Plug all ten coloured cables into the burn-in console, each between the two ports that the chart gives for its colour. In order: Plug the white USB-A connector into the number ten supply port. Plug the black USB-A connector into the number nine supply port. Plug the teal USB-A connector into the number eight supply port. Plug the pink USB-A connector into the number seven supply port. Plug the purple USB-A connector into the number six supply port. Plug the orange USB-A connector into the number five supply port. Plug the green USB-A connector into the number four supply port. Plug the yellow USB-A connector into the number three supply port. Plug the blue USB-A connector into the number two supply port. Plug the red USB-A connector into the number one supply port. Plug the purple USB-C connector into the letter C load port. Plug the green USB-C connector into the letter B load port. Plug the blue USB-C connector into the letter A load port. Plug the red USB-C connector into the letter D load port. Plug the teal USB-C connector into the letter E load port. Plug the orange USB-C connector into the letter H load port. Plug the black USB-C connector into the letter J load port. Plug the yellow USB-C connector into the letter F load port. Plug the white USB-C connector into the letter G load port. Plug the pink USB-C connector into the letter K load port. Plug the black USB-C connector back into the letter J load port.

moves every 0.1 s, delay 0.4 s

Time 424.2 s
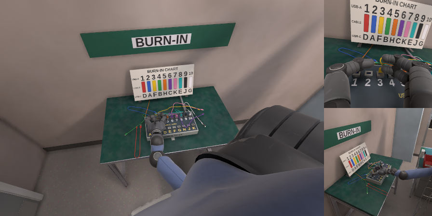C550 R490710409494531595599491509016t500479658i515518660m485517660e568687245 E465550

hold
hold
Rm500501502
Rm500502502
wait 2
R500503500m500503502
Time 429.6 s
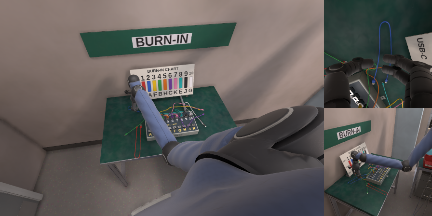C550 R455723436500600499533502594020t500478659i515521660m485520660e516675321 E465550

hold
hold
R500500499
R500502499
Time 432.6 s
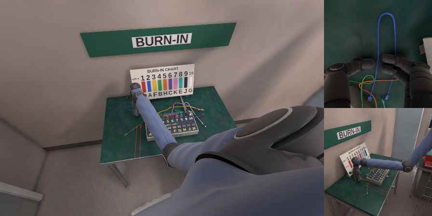C550 R456736437499600500533500595014t500481658i515518660m485518660e516676320 E465550

Rt500504500i500495500m500495500
Rt500504500i500495500m500495500
Rt500504500
Rt500500499i500499500m500499500
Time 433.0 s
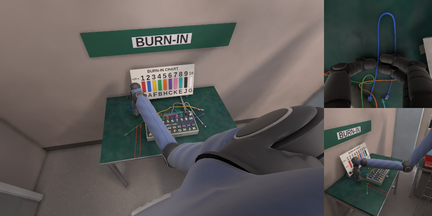C550 R456736437499600500533500595004t500485659i515512660m485512660e516676320 E465550

Rt500502499i500498499m500498499
Rt500504497i500496498m500496498
hold
Rm500496498
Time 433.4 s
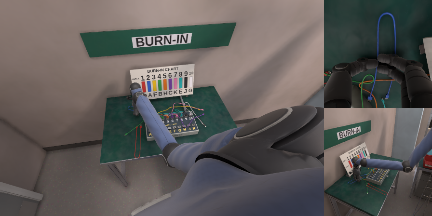C550 R456736437499600500533500595000t500489659i515507660m485508660e516676320 E465550

Rt500504498
hold
hold
hold
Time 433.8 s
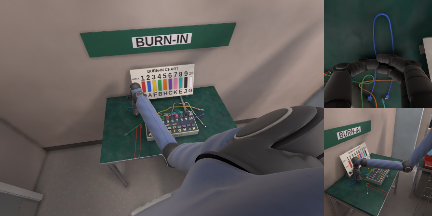C550 R456736437499600500533500595000t500490658i515506659m485506660e516676320 E465550

R498495500i500497498
R495490501
R490484504500499500500
R485480506500498500500i500497499
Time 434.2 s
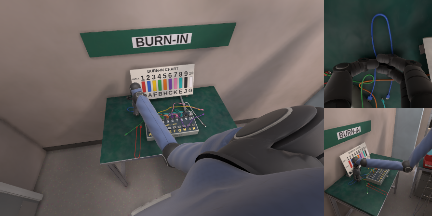C550 R456736437499600500533500595000t500491658i515506659m485506660e516676320 E465550

R480480508500497500500
R477484507
R474487506500498500500m500497498
R472491504500497500500t500504498
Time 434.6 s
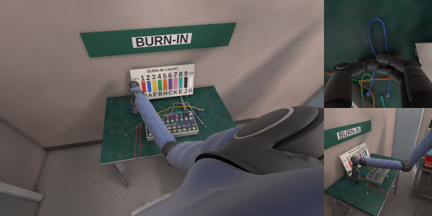C550 R452730439499600500531500595000t500491658i515505659m485506660e514674323 E465550

R470495502501497500500
R470498500501498500500
R470500498500498501500
R471503496500497501500
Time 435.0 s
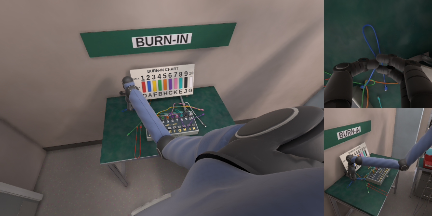C550 R441726442499600500527500596000t500491658i515505659m485506659e507669329 E465550

R472506495
R473509493501498500500
R475511493501497500500
R478511493
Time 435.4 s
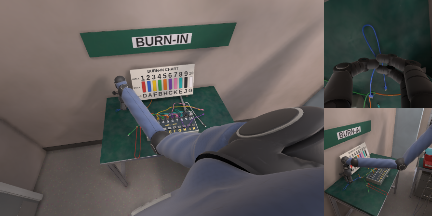C550 R429727442499600500524500597000t500491658i515505659m485506660e500665332 E465550

R484509494500498501500m500496499
R490505496
R496501498
R499499498m500496498
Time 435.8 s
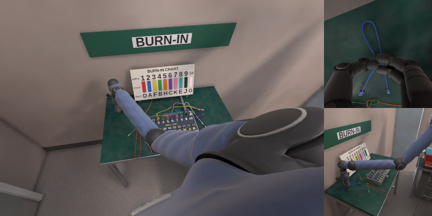C550 R418732439500600500521500598000t500491658i515505659m485506659e495662333 E465550

hold
hold
hold
hold
